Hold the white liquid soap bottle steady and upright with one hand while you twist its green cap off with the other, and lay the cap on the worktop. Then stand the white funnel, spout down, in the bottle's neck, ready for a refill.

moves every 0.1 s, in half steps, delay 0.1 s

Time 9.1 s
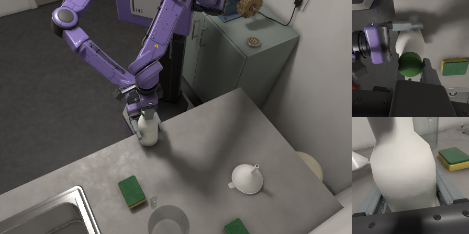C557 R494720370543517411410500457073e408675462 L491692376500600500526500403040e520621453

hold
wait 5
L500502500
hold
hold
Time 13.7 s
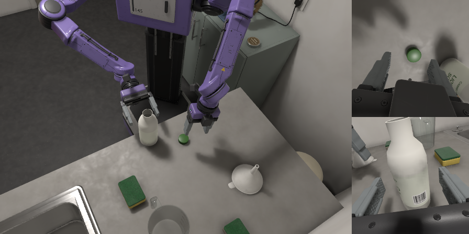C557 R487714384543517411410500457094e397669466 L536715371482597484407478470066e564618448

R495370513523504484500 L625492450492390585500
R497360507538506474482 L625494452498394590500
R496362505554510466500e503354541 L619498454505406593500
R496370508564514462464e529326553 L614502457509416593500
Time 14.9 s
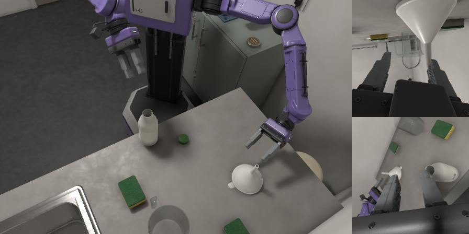C557 R483657388537564433423561516037e401621483 L588715351430532436560478423066e613657461

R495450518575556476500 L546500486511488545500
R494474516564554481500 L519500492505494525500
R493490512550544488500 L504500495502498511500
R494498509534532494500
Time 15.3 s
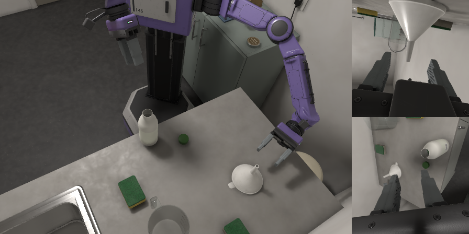C557 R482649390530583453443555560037e412618481 L596715349429518432569500427066e610665456

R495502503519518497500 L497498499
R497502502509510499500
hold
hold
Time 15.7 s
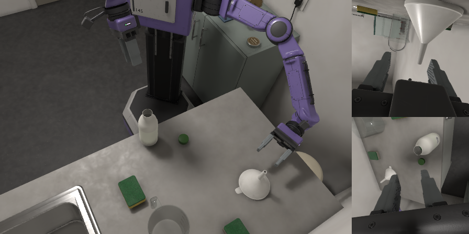C557 R481649391527587460451549572037e417618479 L596715349428517432569500427066e609665455

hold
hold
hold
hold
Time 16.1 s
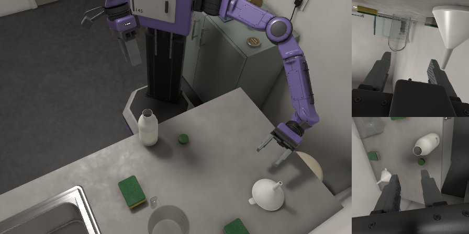C557 R481649391527587459451549573037e417618479 L596715349428517433569500427066e609665455

L503500493500494500500
L507502486500486500500
L517502467500474500500
L524504453500462500500
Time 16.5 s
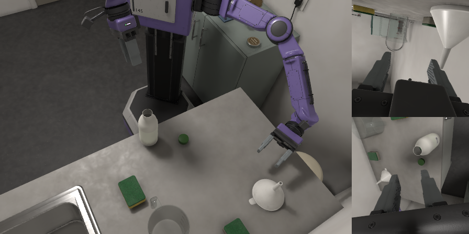C557 R481649391527587459451549573037e417618479 L597715347431517430572500430066e610665455

L530504437500450500500
L532504430500444500500
L530506427500448500500
L521510428502456499500
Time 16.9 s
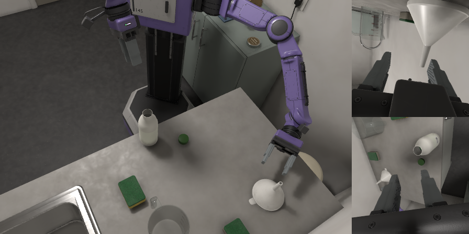C557 R481649391527587459451549573037e417618479 L601715337452517414587500451066e610665455

L507512428502470499500
L492514428502482499500
L485512435
L482510445
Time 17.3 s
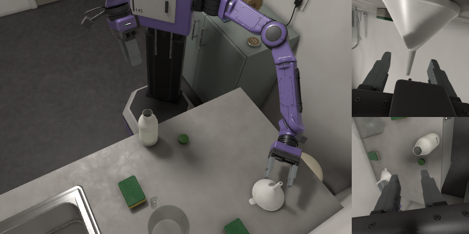C557 R481649391527587459451549573037e417618479 L602717326466518408594500465066e605666449

L484506462
L489504476
hold
L498500497500498500460
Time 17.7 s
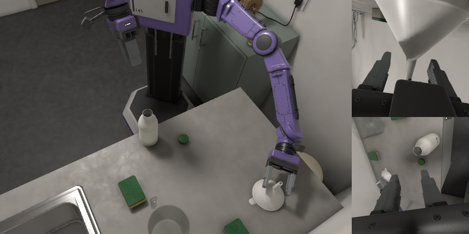C557 R481649391527587459451549573037e417618479 L600718320467518407594500466066e597670443

L502498499500498500460
R500500500 L500498500500500500460
L500500500500500500467
hold
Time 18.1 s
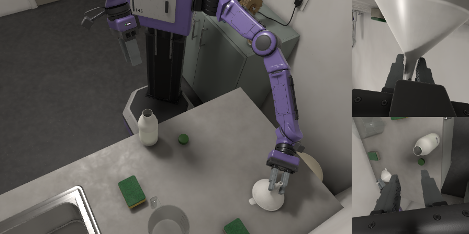C557 R481649391527587459451549573037e417618479 L600718319467518407594500467017e597671442

hold
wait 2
L500482500
L500460500
L500416500499500498500
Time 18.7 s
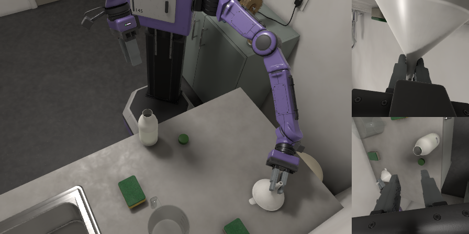C557 R481649391527587459451549573037e417618479 L600717319467518407594500467017e597671442

L497378502497502495500
L487350506490508482500
L473342513480514463500
L443358526465526434500
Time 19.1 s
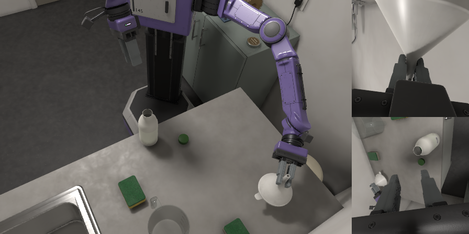C557 R481649391527587460451549573037e417618479 L599699319466517407594494465017e601661446

L415384538450536411500
L386422553436546394500
L365454562423550385500
L353476568413552385500
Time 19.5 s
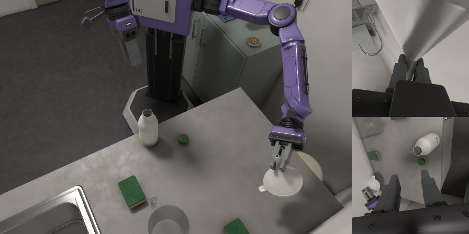C557 R481649391527587460451549573037e417618479 L586681326456511411570443458017e607653455

L348488571407550387500
L347494574401546393500
L348494576395544397500
L350496574389540403500
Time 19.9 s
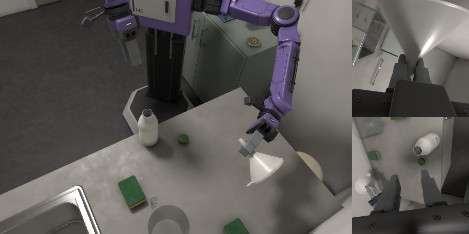C557 R481649391527587460451549573037e417618479 L562679337437501423511401489017e612657459

L350496574384536410500
L350498574379532417500
L351498576378530426500e481506472
L353496575376526434500
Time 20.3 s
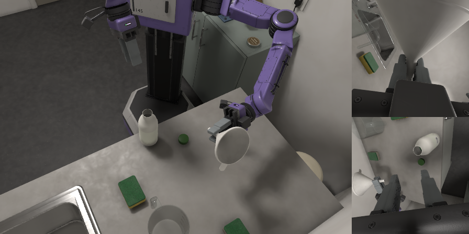C557 R481649391527587459451549573037e417618479 L538678349421492439468421552017e612661458

L354496577377524443500
L354498577392524457500
L356498575413526472500
L359498573444530485500
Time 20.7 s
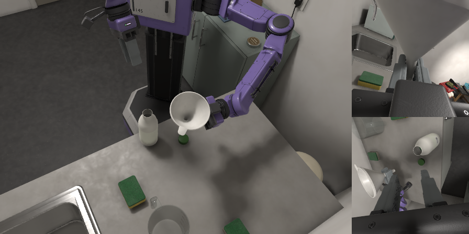C557 R481649391527587459451549573037e417617479 L514677361410484459462481591017e607662452

L367498570471532493500
L385500563489530498500
L406500551497526499500
L435502536500518500500
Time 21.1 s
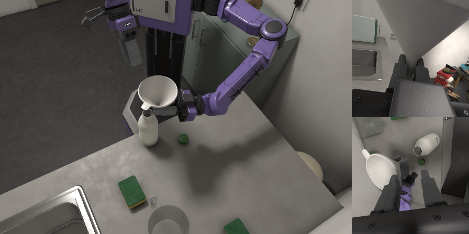C557 R481649391527587459451549573037e417617479 L494677372404483478478500597017e600662445

L460500522500512500500
L481500511
L492498506
hold
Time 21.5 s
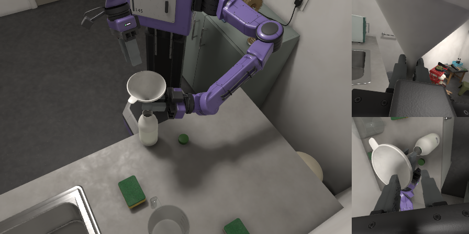C557 R481649391527587459451549573037e417617479 L487678375403483484484500599017e596661442

hold
hold
R500512500 L500508500
R501526497 L500520500
R506558491 L500538500
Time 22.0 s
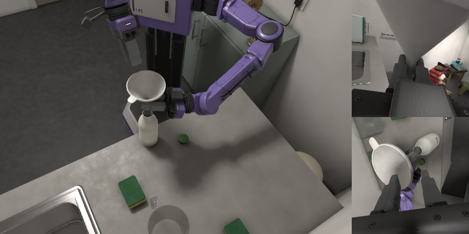C557 R481649391527587459451549573037e417618479 L487678376403483485484500599017e596661441

R508584483 L500550500
R515600476 L500548500
R515596473 L500538500
R516574477 L498522501
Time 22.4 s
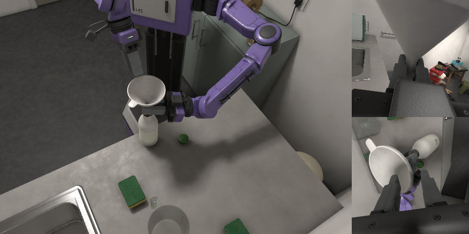C557 R483661389527587460451549573037e416621476 L487684376403482485484500599017e595664441

R512548485
R507524493
hold
hold
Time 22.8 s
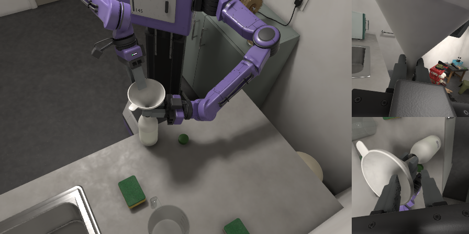C557 R485671386527588460451548573037e417625473 L487687376403482484484500599017e594665440

L500500500
R500500500500500500463
hold
hold
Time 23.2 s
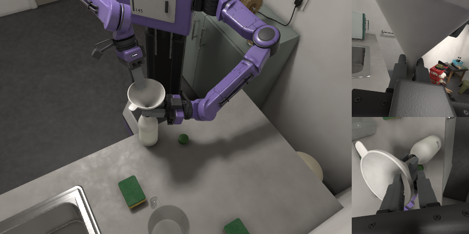C557 R485671385527587460451549573011e417625473 L487687376403482484484500599017e594665440

hold
L500498500500500500540
L500498500500500500540
L500500500500500500535
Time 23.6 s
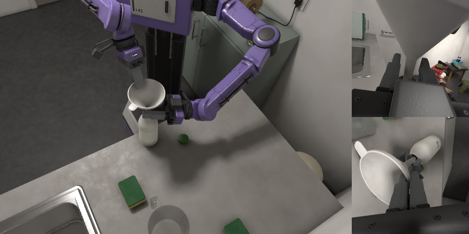C557 R485671385527587460451548573007e417625473 L487687376403483485485500599050e594665440

L500500500
hold
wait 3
L515500504
R500502500 L533500507
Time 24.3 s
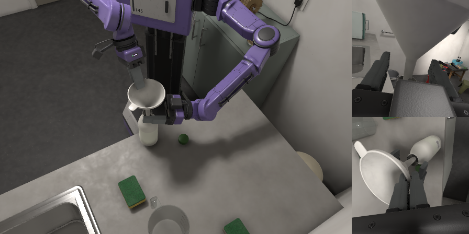C557 R485671385527587460451549573007e417625473 L487687376403483485484500599069e594665440

R501512502 L564500510
R502524503 L587498511
R502540503 L593500502
R501548502 L589500489
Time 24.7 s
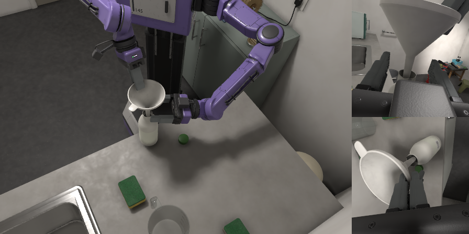C557 R485672386527587460451549573007e417626473 L495687377403483484484500599069e599665444

R498550501 L573500465
R497546499 L560502445
R497534499 L549500433
R500522500 L542500433
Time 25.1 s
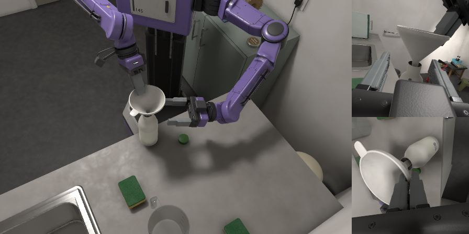C557 R485680386527587460451549573007e415628471 L508687373403483485484500599069e603665447

R501512502 L532498447
R501504502500500500540 L523498463
R501502502500500500540
R500500500500500500537 L505500489
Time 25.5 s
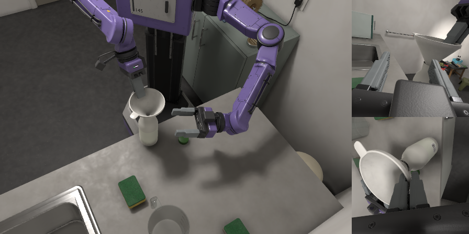C557 R485683386527587459451549573019e415629471 L514687363403483485485500599069e598666443

hold
R498498501
R496488508
R490472517
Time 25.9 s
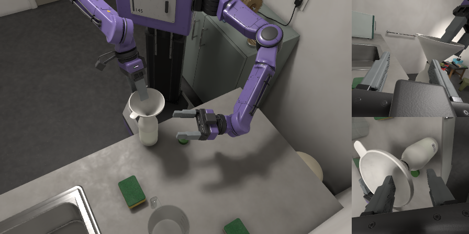C557 R485683386527587460451549573056e415629471 L514687362403483485485500599069e598666443

R480448531
R468430546
R460426558e455456555
R453434570
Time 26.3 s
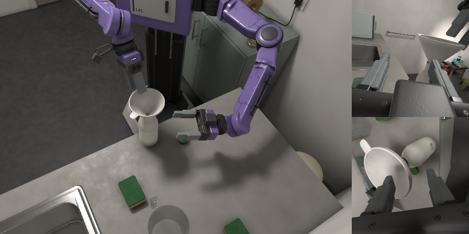C557 R482677389527587459451549573056e411625474 L514687362403483485485500599069e598666443

R453456570
R455474566
R465490552
R476496536
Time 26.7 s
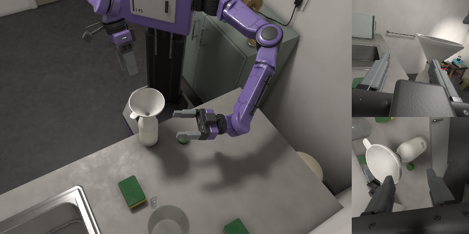C557 R475668400527587459451549572056e403620484 L514687362403483485485500599069e598666443

R486500519
hold
hold
hold
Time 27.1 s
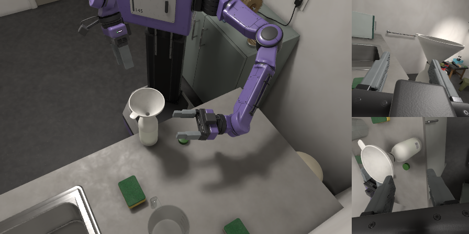C557 R472667405527587459451549572056e399619487 L514687362403483485485500599069e598666443

hold
hold
hold
hold
